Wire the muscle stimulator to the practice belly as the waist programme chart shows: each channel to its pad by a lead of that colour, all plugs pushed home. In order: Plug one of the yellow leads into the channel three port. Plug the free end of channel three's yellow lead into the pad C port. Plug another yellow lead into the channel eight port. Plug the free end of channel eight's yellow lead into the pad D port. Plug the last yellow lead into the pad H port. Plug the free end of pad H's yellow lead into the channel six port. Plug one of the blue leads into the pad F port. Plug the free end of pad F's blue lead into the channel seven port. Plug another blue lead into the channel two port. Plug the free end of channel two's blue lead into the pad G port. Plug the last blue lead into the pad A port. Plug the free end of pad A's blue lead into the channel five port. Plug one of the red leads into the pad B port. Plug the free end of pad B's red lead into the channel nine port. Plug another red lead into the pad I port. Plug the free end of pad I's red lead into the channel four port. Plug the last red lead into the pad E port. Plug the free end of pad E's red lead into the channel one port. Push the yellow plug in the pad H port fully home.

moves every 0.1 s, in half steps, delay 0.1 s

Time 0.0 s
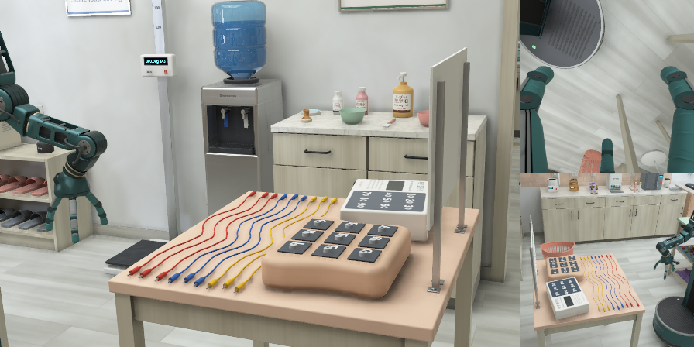C514 R370647690500600500595500470148t500416653i573542653m427542653e330562703

hold
R500498500502506497500t500506500i495497500m505497500
R501494498504518491500t500512500i490494500m510494500
R505486496507532486500i490494500m510494500
R512478494510542482500t500509500i491495500m509495500
R520470489513550478500t500506500i491495500m509495500
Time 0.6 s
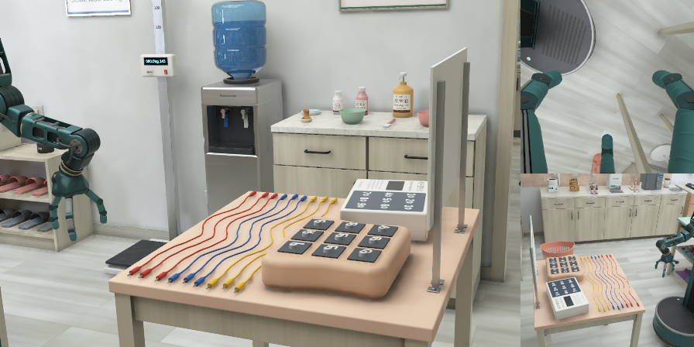C514 R372643689512599504585492447124t500429653i561535653m439535653e324563703

R526462484515558474500t500505500i491495500m509495500
R531454480517562473500t500505500i491495500m509495500
R534450480518564471500t500507500i491495500m509495500
R533450481518562471500t500508500i490495500m510495500
R531448480519562472500t500508500i490494500m510494500
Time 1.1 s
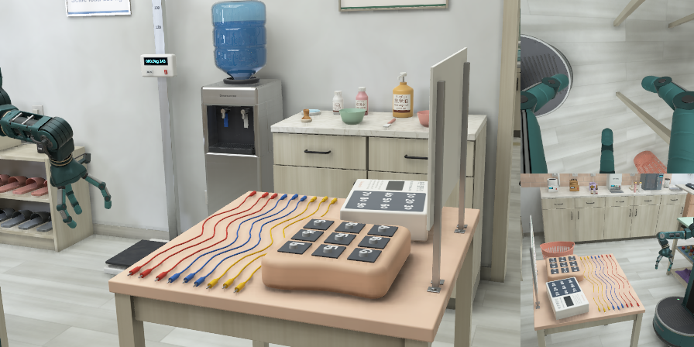C514 R381632685537593506545488411099t500438653i549528653m451528653e315564705

R530444477521562470500t500508500i490494500m510494500
R529440476521562470500t500508500i490494500m510494500
R527440475522560472500t500508500i490494500m510494500
R527438475523560470500t500508500i489494500m511494500
R525436474525560471500t500511500i489494500m511494500
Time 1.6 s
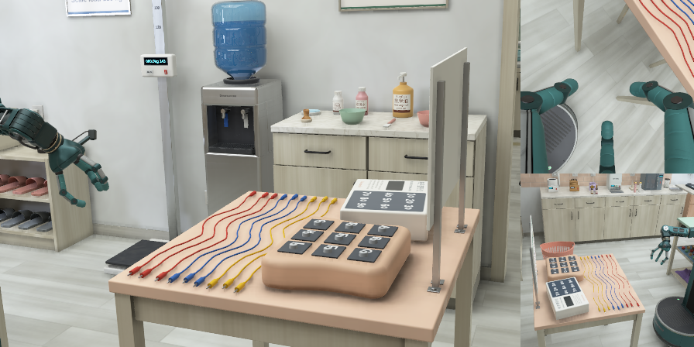C514 R389615678560580495488503401069t500450653i534520653m466520653e308564712

R524434473525560471500t500512500i489493500m511493500
R521436473525556471500t500512500i489493500m511493500
R515442474524550473500t500513499i489493499m511493499
R513450478520540478500t500513499i494497499m506497499
R511460481515530481500t500513500i495497500m505497500
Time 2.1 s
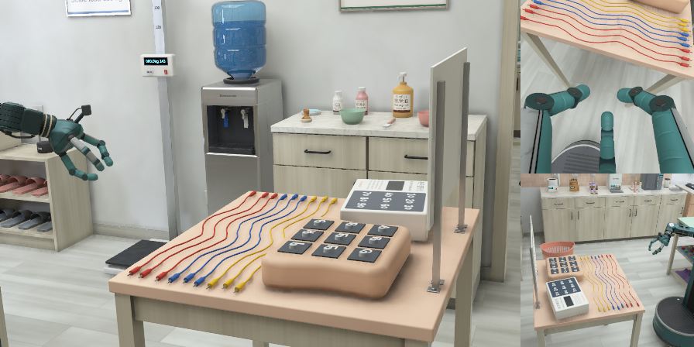C514 R394599671571567480448532421033t500469652i519511652m481511652e302563719

R507476490511518488500t500512500m502499500
R503490495t500502499i494496498m506496498
Rt500511495i483490491m517490491
R500502500498500499500t500502500i498499499m502499499
Rt500509498i493496497m507496497
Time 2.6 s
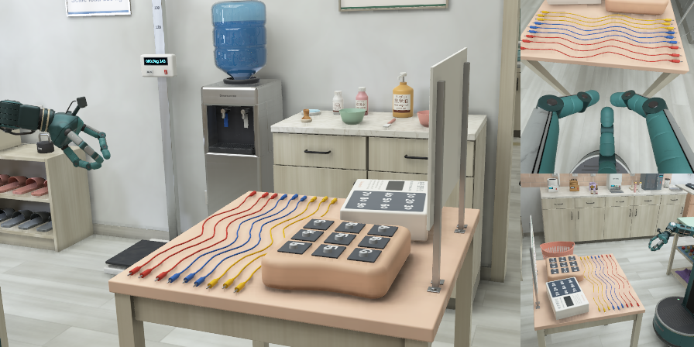C514 R395596669573564478444539427006t500483650i507504648m493504648e301563720

Rt500511496i490494494m510494494
Rt500498502i507504503m493504503
R500500500t500494503 B503500500
B512500501
B525500503
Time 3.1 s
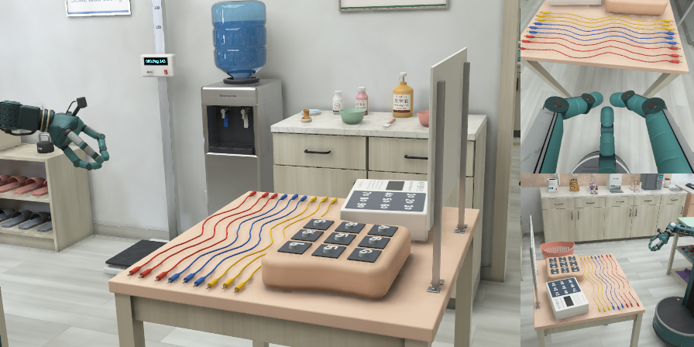C514 R396596669574564477444539427018t500482652i514508652m485508652e303563720

B537500504
B547500505
B555500506
B562500507
B566501507
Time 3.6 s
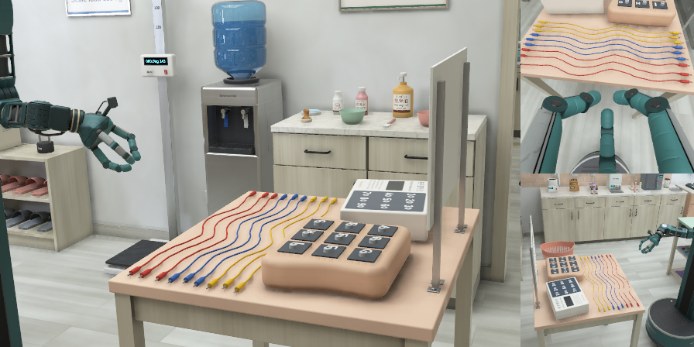C514 R422596663574564479445538426020t500481652i516509652m484509652e327563712

B567501508
B565500506
B562500505
B556500506
B548500506
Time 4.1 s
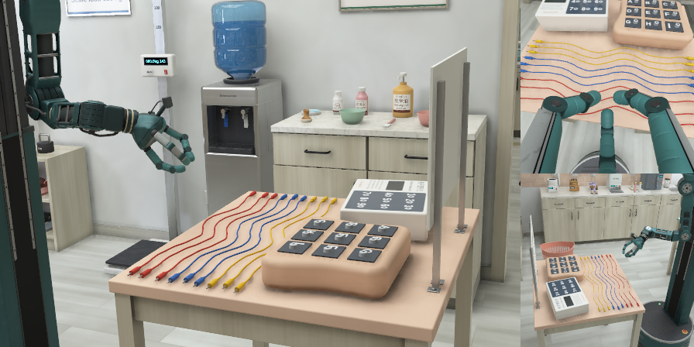C514 R456596657574564481447538424020t500481652i516509652m484509652e359563704

B537500504
B526500503
B513500501
B507500499
B512500496
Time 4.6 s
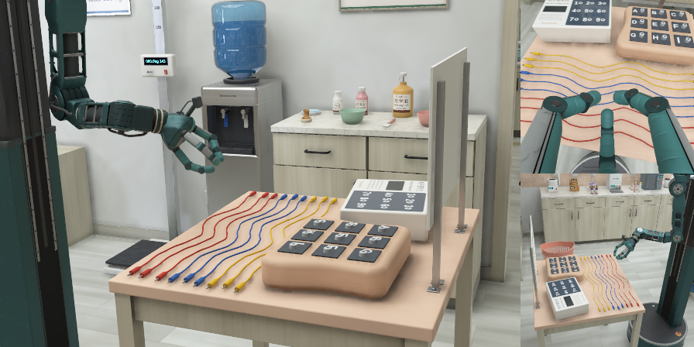C514 R468596655574564481448538424020t500481652i516509652m484509652e371563701

B524500492
B536500489
B546500486
B555499483
B562499481
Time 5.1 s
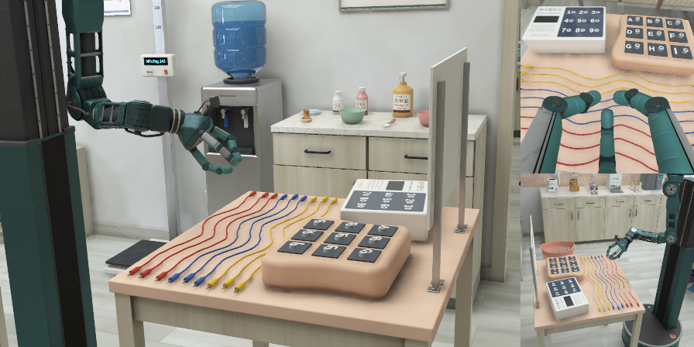C514 R485596645573564478444538426020t500481652i516509652m484509652e390563695

B566499481
B567499481
B565499480
R501500498 B562499481
B557499483
